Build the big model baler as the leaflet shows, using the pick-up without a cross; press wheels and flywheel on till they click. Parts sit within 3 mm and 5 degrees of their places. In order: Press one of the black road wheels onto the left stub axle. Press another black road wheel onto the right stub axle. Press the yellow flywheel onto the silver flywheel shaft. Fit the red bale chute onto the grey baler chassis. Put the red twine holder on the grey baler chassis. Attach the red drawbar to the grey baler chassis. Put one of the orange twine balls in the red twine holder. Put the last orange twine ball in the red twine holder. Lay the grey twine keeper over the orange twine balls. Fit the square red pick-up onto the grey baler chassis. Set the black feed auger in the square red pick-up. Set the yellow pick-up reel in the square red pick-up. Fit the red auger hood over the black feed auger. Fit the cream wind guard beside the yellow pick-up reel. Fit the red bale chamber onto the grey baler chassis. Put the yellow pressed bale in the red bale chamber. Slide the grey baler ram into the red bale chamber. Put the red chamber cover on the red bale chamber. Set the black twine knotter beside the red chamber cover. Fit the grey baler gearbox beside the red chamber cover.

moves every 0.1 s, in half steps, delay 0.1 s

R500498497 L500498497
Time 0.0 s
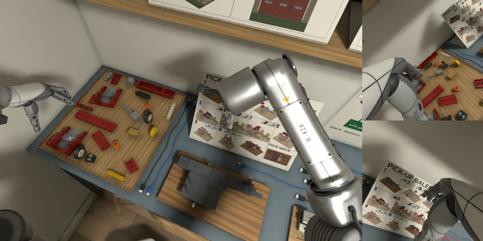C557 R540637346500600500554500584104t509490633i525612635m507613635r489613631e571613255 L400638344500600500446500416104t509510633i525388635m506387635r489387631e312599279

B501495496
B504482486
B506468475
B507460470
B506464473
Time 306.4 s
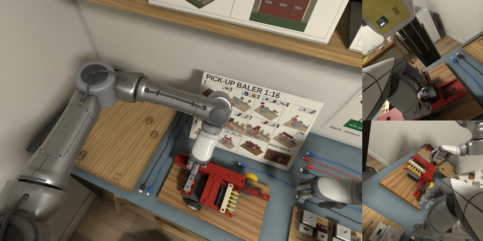C557 R598677289499600500409499541039t514523634i525579635m506579635r489579631e605636197 L511683325497600501537500593035t514475634i526424636m507424635r489455565e442611349

L499496499
L499488499r500502504
L497476500r500501502
L496462501500498500500
L490456507500490500500t500499500
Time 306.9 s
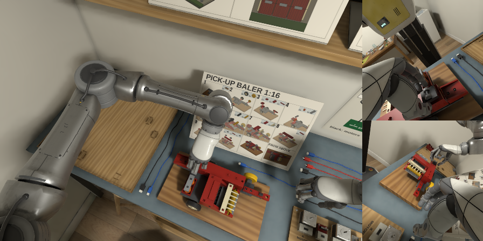C557 R598677289499600500409499541039t514523634i525579635m506579635r489579631e605636197 L511680325497600501537500593035t514475634i526424636m507424635r489457571e441609349

L480464520500472500500e466478505
L469480534500454500500e441482508
L457496548499438499500e419488509
L451506553499428499500
L450508558499424499500
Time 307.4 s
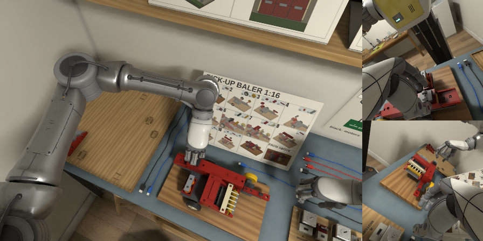C557 R598677289499600500409499541039t514523634i525579635m506579635r489579631e605636197 L504674333497600500502500600035t514475634i526424636m507424635r489457571e423604351

L450508558499424499500
L449508556499422499500e404490491
L450506555500422497500
L450506555500424497500
L449508556500424497500
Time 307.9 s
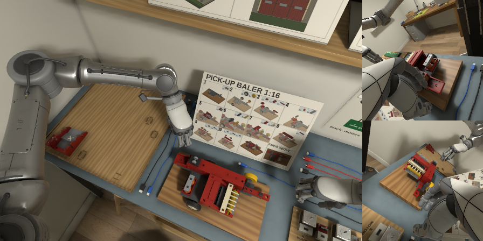C557 R597677289499600500409499541039t514523634i525579635m506579635r489579631e605635197 L492676348499600498437501578035t514475634i526424636m507424635r489457571e397601348

L450508558501424499500e425478473
L451508556501424499500
L453508555501424499500
L451510553504422499500
L451508553504422499500
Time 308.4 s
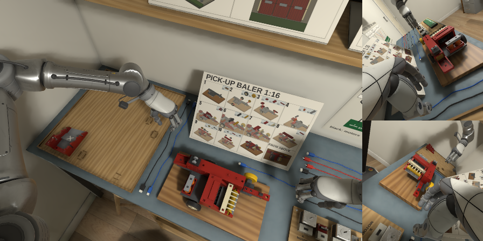C557 R597677289499600500409499541039t514523634i525579635m506579635r489579631e605636197 L480679363501600497402501520035t514475634i526424636m507424635r489457571e379595340

L451506553504424499500
L451508553503424497500
L454508553503424497500
L454510553504424499500
L453508555504424499500
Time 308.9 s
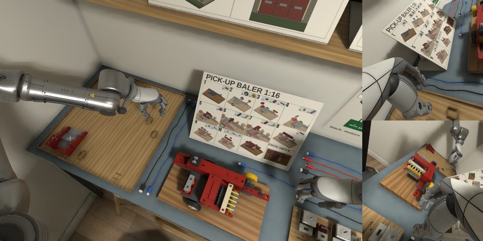C557 R597677289499600500409499541039t514523634i525579635m506579635r489579631e605636197 L468681378502600499412502453035t514475634i526424636m507424635r489457571e368597335

L453508555503424500500e496518501
L453508558504428501500
L453510560504436501500
L450514566506450500500
L448514573506466500500
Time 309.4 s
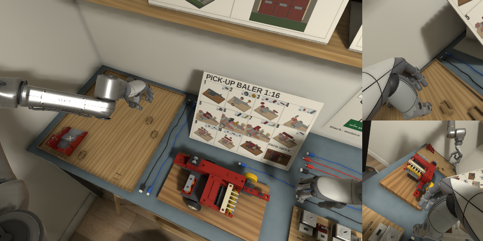C557 R597677289499600500409499541039t514523634i525579635m506579635r489579631e605636197 L455684393502600502455503411035t514475634i526424636m507424635r489457571e367601335

L446516579506478500500
L444516580506488500500
L443518582506492500500
L443518584506494500500e514514511
L443518584507494499500e521514516
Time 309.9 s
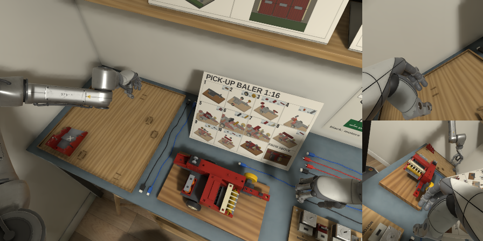C557 R597677289499600500409499541039t514523634i525579635m506579635r489579631e605636197 L441689414502600506470506405035t514475634i526424636m507424635r489457571e368605336

L444516583507496499500e522520517
L443518582506496500500
L444518580506496500500
L454514570507494501500
L467508549506496500500
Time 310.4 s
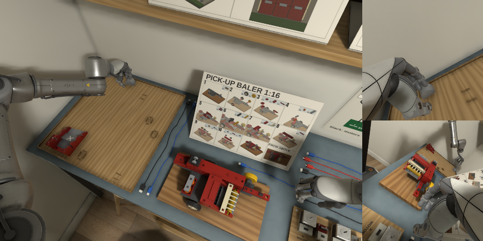C557 R597677289500600500409499541039t514523634i525579635m506579635r489579631e605635197 L427694436503600509474510404035t514475634i526424636m507424635r489457571e373610340

L480504528
L491500511
hold
hold
hold
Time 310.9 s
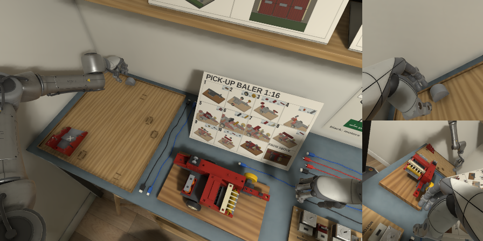C557 R597677289499600500409499541039t514523634i525579635m506579635r489579631e605635197 L423695442503599511475511404035t514475634i526424636m507424635r489457571e375611341

hold
hold
L503496497
L504496496
hold
hold
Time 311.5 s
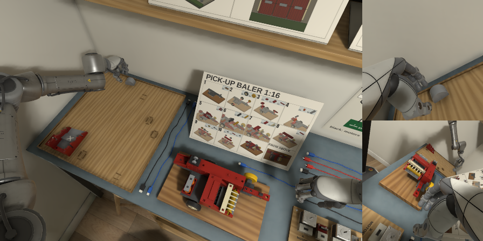C557 R597677289499600500409499541039t514523634i525579635m506579635r489579631e605635197 L424695442503599511475511404035t514475634i526424636m507424635r489457571e375611341

hold
L511506503501500501500
L523520509
L530534510
L524540510503500500500
L514536503
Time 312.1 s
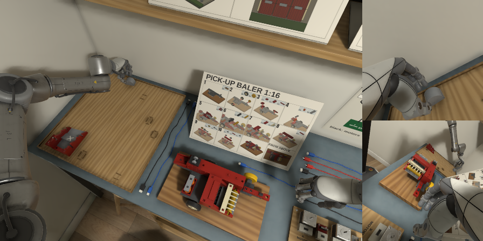C557 R597677289499600500409499541039t514523634i525579635m506579635r489579631e605635197 L429702445502599512475512404035t514475634i526424636m507424635r489457571e380617344

L504526499i500503499m500501500
L500512497t501496500i500506499m500505500
L501506496t501493500i500507500m500508500
L501502496t501491500i500504500m500505500
L500500497t500497500i500504500m500505500
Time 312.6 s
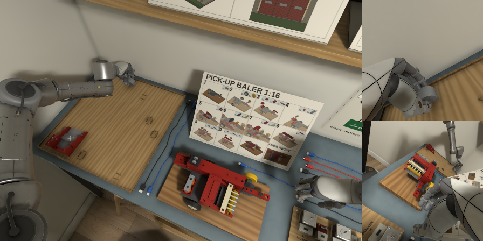C557 R597677289499600500409499541039t514523634i525579635m506579635r489579631e605635197 L430706445503599512475513404024t515470634i526430635m507430635r489457571e381621344

L500500497t500495499m500504499
Lt502479493i498511497m499511496r500500498
Lt504463484i497518493m499518491r500500497
Lt505459481i497521492m499520490r500500497
Lt505459481i497522492m499522490r500500497
Lt505460481r500500497
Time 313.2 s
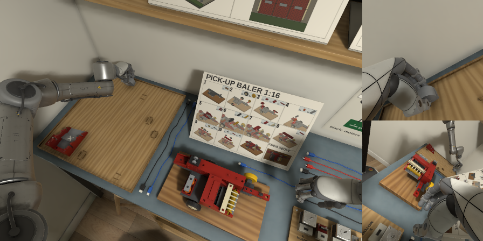C557 R597677289499600500409499541039t514523634i525579635m506579635r489579631e605635197 L430706445503599512475513404019t516467634i526432635m508431635r489457568e381621344

L501498496t505461481i497521492m497521490r500500497
L507486487t504463483i497519493m496520491r500499497
L517474478t504466486i497517494m496518492r500499497e497478500
L536464456t503469487i496515494m496517492r500499497
L551464435500502500500t503471488i497514495m497516493
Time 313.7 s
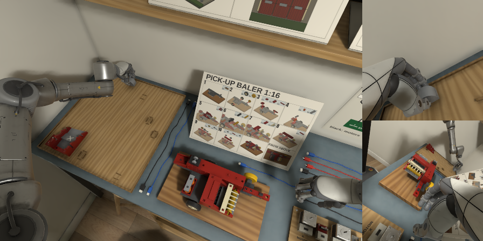C557 R597677289499600500409499541039t514523634i525579635m506579635r489579631e605635197 L432703442503599513475513404020t516468634i526432635m508431635r489456563e379617343

L563466421t503472490m498514494r500499498
L569468416499502499500t503472489
L574470413497504500500t503471489m500514494r500499499
L574470413t503471489r500499499e504484501
L574470413t503469488i498516495m500515494e510484504
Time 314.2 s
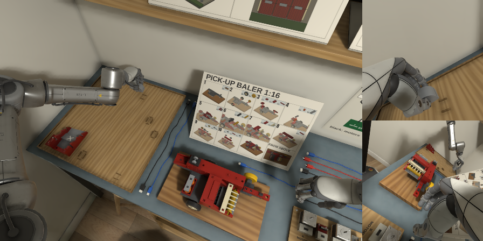C557 R597677289499600500409499541039t514523634i525579635m506579635r489579631e605635197 L449695422503599513473513405020t516468634i525432635m507431635r489454560e375613341

L573470411499504499500t503469487m499516493e514486506
L573470411t503469487
L573470411499504501500t503469488
L573472414t503470488i497515494m499515493
L574474413497502500500t503471489i497515495
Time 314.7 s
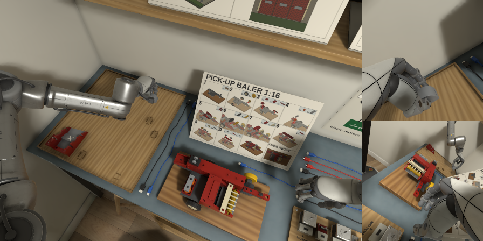C557 R597677289499600500409499541039t514523634i525579635m506579635r489579631e605636197 L467688400503599513471513405020t516468634i526432635m507431635r489454560e378610343

L574476413497504500500t503471489i498514495m499515494e548500520
L573476411t503470489i498515495m498515494e555498522
L573476411t503470488e559502523
L573480411499502501500t503470489e568508523
L574480413499504501500t503470489e571508523
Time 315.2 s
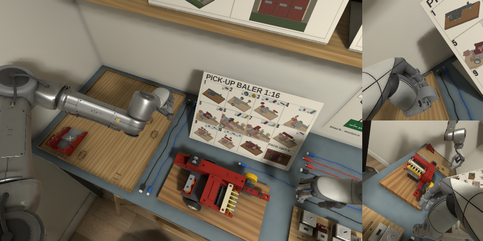C557 R597677289499600500409499541039t514523634i525579635m506579635r489579631e605636197 L486682378504599512469513406020t516468634i525432635m506432635r489454560e391611347

L573480411t503470489m500514494e578508522
L573480411500502500500t503470488e586510519
L574482410500504500500t503470488i498514495e596508515
L573486411t502470489e600510511
L573484414t503470488e605508507
